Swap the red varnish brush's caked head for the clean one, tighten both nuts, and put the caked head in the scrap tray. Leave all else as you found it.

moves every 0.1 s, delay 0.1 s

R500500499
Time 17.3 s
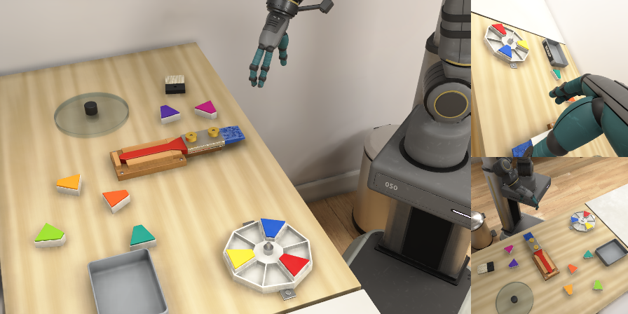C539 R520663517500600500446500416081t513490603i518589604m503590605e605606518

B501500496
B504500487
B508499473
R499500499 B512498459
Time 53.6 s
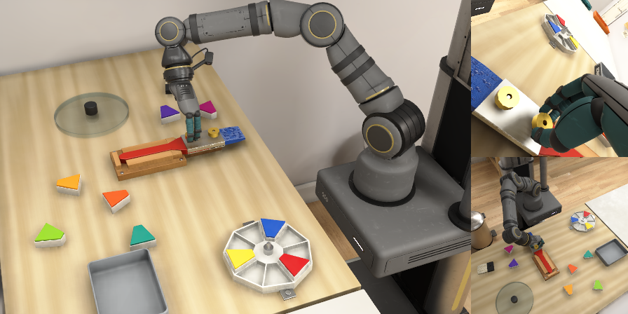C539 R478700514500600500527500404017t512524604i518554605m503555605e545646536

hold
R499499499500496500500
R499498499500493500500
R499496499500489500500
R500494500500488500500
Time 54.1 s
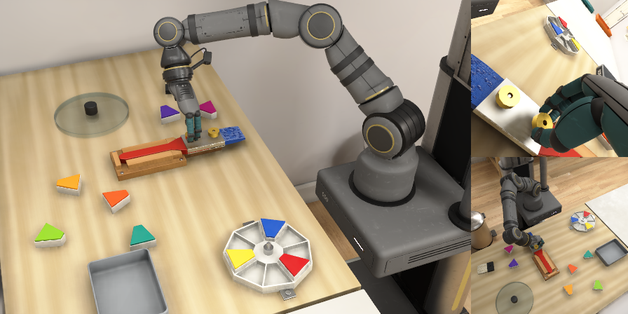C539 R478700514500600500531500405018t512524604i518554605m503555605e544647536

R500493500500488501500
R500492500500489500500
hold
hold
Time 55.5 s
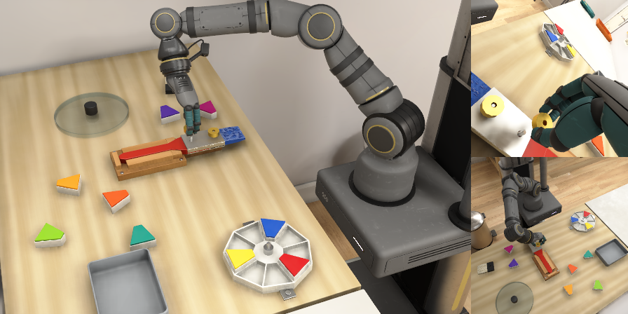C539 R477693511500600500528500404017t512525604i518554605m503555605e545645534

R498499477500547500500
R498500477500547500500
R497500477500547500500
R497501477500547500500
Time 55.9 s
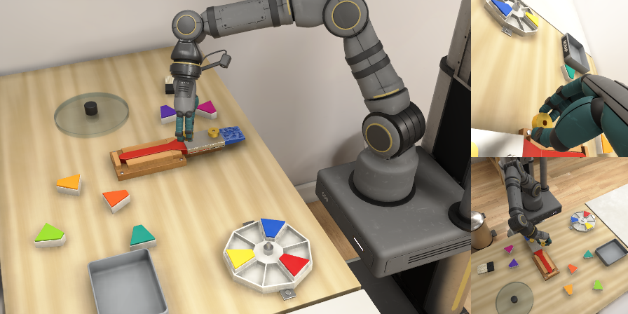C539 R477693504500600500486500401017t512525604i518554605m503555605e556635529

R497502477500547501500
R498504477500547501500
R498507478500547501500
R498510481500548500500
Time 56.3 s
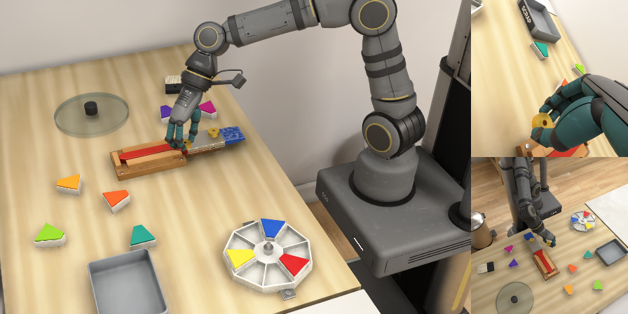C539 R476694496500600500435500424017t512525604i518554605m503555605e567628518

R498514483500548500500
R498518486500547500500
R498522489500545501500
R498525492499541502500
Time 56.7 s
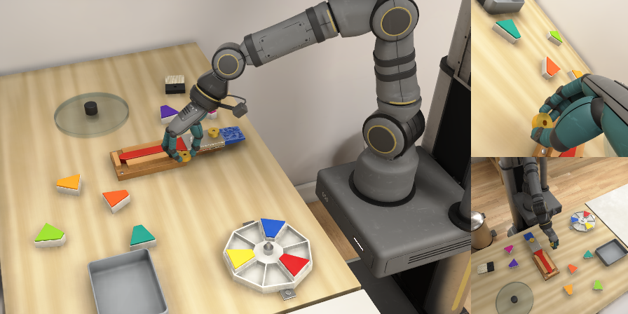C539 R476698491501600501406502466017t512525604i518554605m503555605e573626510

R498526495499530502500
R498524497
R499519499t502515495i499492498
R499512500t502512497i499494499m500496499
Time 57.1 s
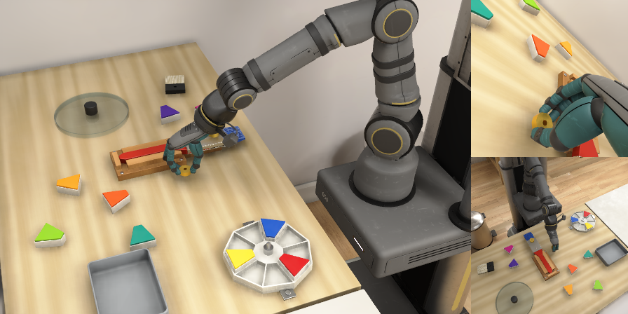C539 R476706489500600500400500501017t512525604i518554605m503555605e571626509

Rt500504499i500498499m500499499
Rt499499500i500500499m500501500
R500501500500499500500t499498500i500501500m500501500
Rt500498500i500502500m500502500
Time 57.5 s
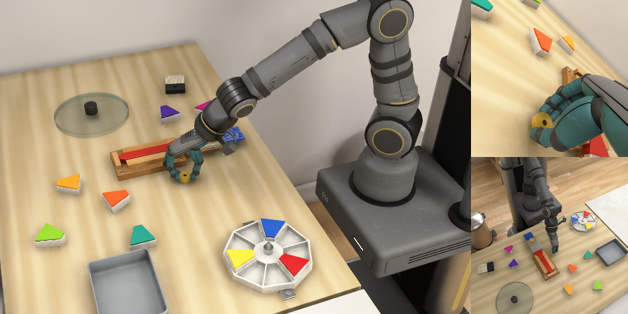C539 R476709488500600500400500503019t513524604i518555605m503556605e570627509

Rt500498500i500502500m500502500
R499499501500499500500t500494500i500505500m500506500
Rt500493500i500506500m500506500
Ri500506500
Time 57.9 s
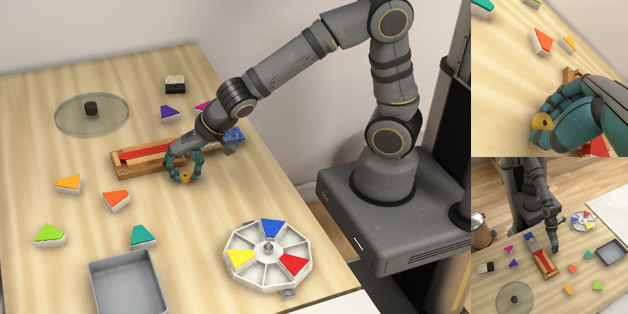C539 R476709488500600500400500502025t512521604i518558605m503559605e570627509

R500500500
hold
R500499500
R500489500m501501500
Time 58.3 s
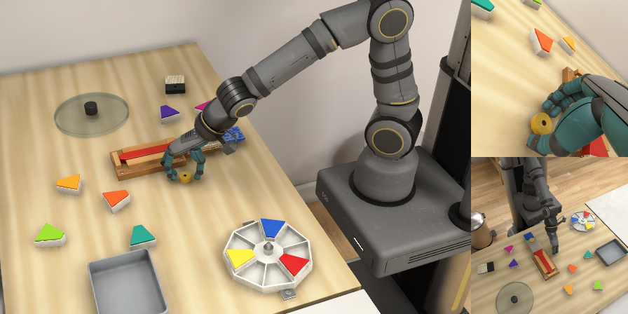C539 R476709489500600500400500501036t512515604i518563605m503564605e570627509

R500479500500503500500
R500469501500515500500
R501465503500528500500
R502467506500540500500
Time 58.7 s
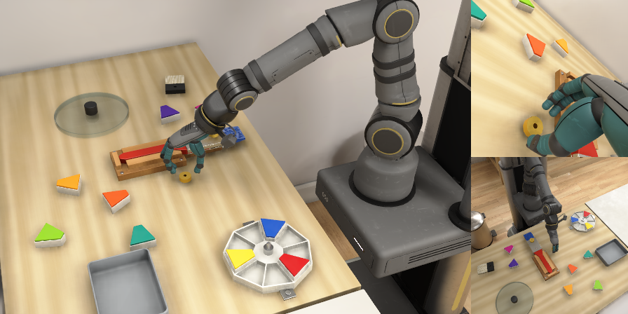C539 R476704489500600500400500505036t512515604i518564605m504564605e572626509

R504471511500546500500
R506477516500548500500
R508483520501549500500
R510489523501549500500
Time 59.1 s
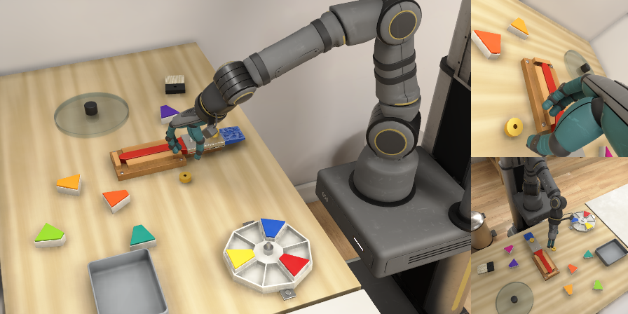C539 R477695491500600499412501547037t512515604i518564605m504564605e572626507

R511494524501549500500e478505506
R511497525501549500500
R511498526500549500500
R512499526500549500500
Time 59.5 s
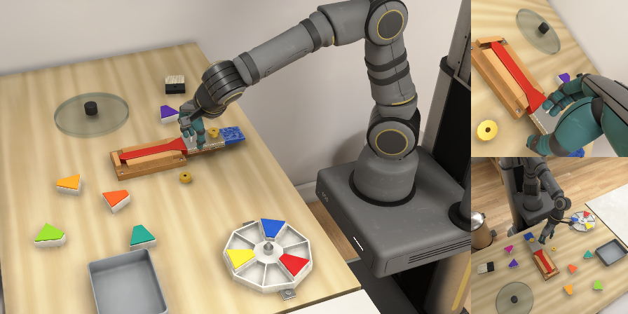C539 R480692498500600500446500584037t512515604i518564605m504564605e567628508

R512500526500549500500
R512500525501549500500
R512500525501549500500
R512500526501548499500
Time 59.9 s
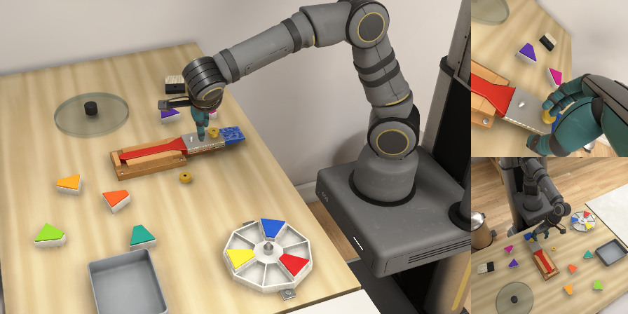C539 R484692507499600499502501600037t512515604i518564605m504564605e559630509

R512500527500546499500
R512500526500537499500
R510500523500525500500
R507500516500514500500
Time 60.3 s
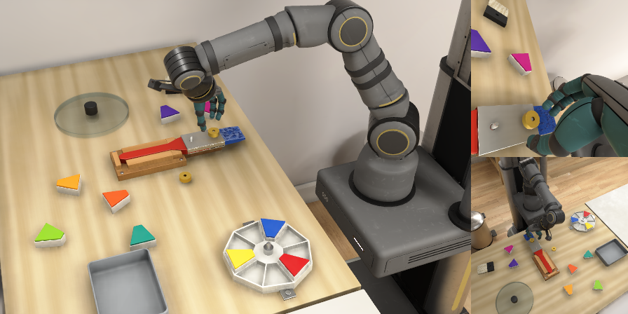C539 R488692515500600500547500588037t512515604i518564605m504564605e553633511

R504500509
hold
hold
hold
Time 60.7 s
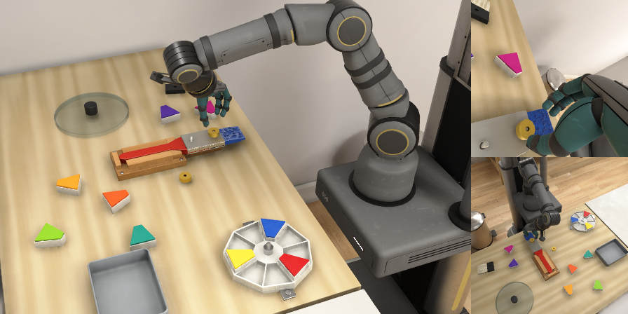C539 R489692518500600500555500584037t512515604i518564605m504564605e553634512

R500509500
R499518499e495503504
R499525499
R499525500t500503500i500498500m500497500
R500519500t500508500i500493500m500492500
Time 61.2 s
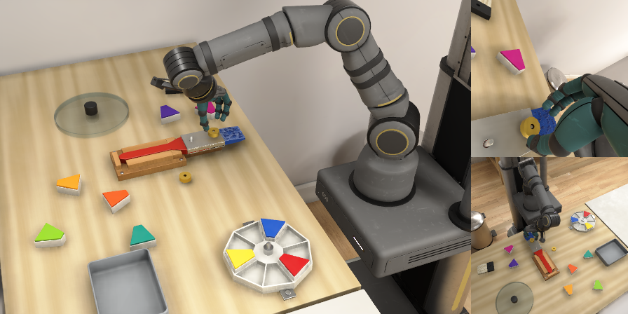C539 R489696518500600500555500584037t512515604i518564605m504564605e552634513

Rt500512500i500489500m500488500
Rt500503500i500496500m500497500
Rt501505499i499497499m500499499
Rt501511496i499495498m500498498
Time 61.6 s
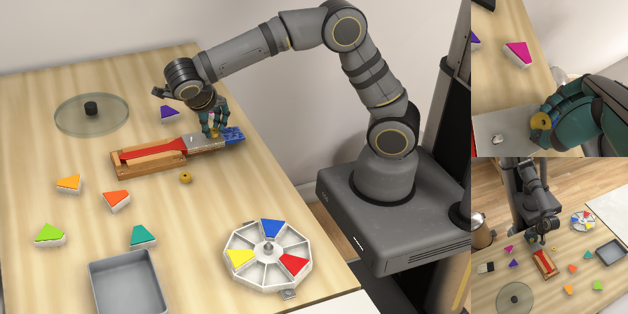C539 R489701518500600500554500584021t512523605i518556605m504556605e551635513

Rt502515496i499492498m500496499
Rt501508498i500496499m500498499
Rt501508498i500494499m500497499
R500500500501498500500t500509498
R500500500501491500500t500510497i500493498m500496499
R499500500500483500500
